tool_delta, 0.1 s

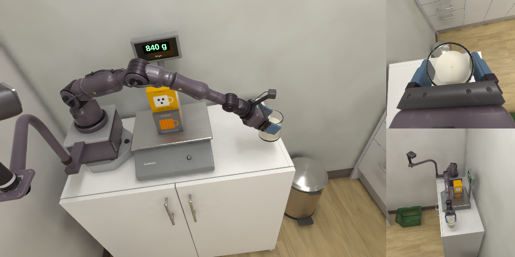R 199 603 637, 79 62 7, 8 0 -100, 79. Camera 758, -9 68 72, 99 13 0

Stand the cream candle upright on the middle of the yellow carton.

R506499483497500502490
